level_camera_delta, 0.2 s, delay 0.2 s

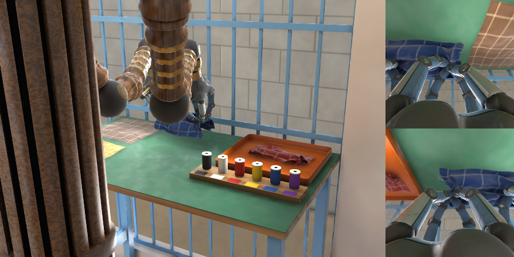R 21 524 1606, 15 96 25, -26 -21 94, 0, tips 0 -5 176, 13 8 179, 1 14 171, -11 3 179. L -120 523 1691, 15 96 25, -95 21 -22, 0, tips 0 -1 176, 18 -2 177, -1 -14 174, -17 0 173. Base. Camera 618, -1 33 94, 100 2 0

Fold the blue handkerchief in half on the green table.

R520483530506501497500t500520486i462492472m499485490r536497471 L517483533506500497500t500481485i467502477m502525483r521500486 B500500500
